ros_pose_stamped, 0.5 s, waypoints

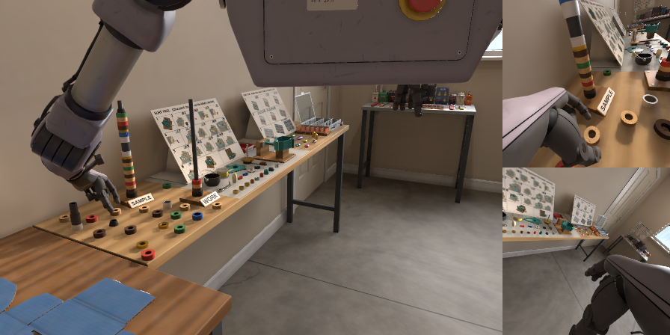R 465 -290 305, 0 0 -100, 100 0 0, 96, tips 15 -12 123, 26 105 124, 5 106 125, -16 106 122, -40 102 103. L 505 542 32, 3 -38 -93, -98 -18 4, 30, tips 15 -15 125, 23 -77 126, 5 -43 74, -11 -40 66, -27 -38 59. Base. Camera -470 116 445, 95 1 -30, 0 -100 -2
right_pose: {position: {x: 0.4646, y: -0.2899, z: 0.3047}, orientation: {x: -0.707, y: -0.707, z: 0.000, w: 0.000}}
right_gripper: {position: 0.0960}
right_thumb: {thumb_x: 0.0150, thumb_y: -0.0120, thumb_z: 0.1231}
right_index: {index_x: 0.0259, index_y: 0.1054, index_z: 0.1244}
right_middle: {middle_x: 0.0050, middle_y: 0.1063, middle_z: 0.1253}
right_ring: {ring_x: -0.0161, ring_y: 0.1062, ring_z: 0.1217}
right_little: {little_x: -0.0397, little_y: 0.1020, little_z: 0.1032}
left_pose: {position: {x: 0.5052, y: 0.5422, z: 0.0318}, orientation: {x: 0.757, y: -0.624, z: 0.134, w: 0.137}}
left_gripper: {position: 0.0298}
left_thumb: {thumb_x: 0.0149, thumb_y: -0.0152, thumb_z: 0.1248}
left_index: {index_x: 0.0231, index_y: -0.0765, index_z: 0.1257}
left_middle: {middle_x: 0.0050, middle_y: -0.0435, middle_z: 0.0740}
left_ring: {ring_x: -0.0113, ring_y: -0.0404, ring_z: 0.0662}
left_little: {little_x: -0.0272, little_y: -0.0381, little_z: 0.0590}
base: {forward: 0.0000, left: 0.0000, turn_left: 0.000}

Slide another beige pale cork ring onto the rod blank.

right_pose: {position: {x: 0.4647, y: -0.2902, z: 0.3048}, orientation: {x: -0.707, y: -0.707, z: 0.000, w: 0.000}}
left_pose: {position: {x: 0.5056, y: 0.5426, z: 0.0133}, orientation: {x: 0.758, y: -0.623, z: 0.134, w: 0.137}}
left_gripper: {position: 0.0128}
left_thumb: {thumb_x: 0.0150, thumb_y: -0.0277, thumb_z: 0.1244}
left_index: {index_x: 0.0220, index_y: -0.0651, index_z: 0.1252}
left_middle: {middle_x: 0.0050, middle_y: -0.0435, middle_z: 0.0733}
left_ring: {ring_x: -0.0114, ring_y: -0.0406, ring_z: 0.0656}
left_little: {little_x: -0.0272, little_y: -0.0381, little_z: 0.0591}
base: {forward: 0.0002, left: 0.0000, turn_left: 0.000}
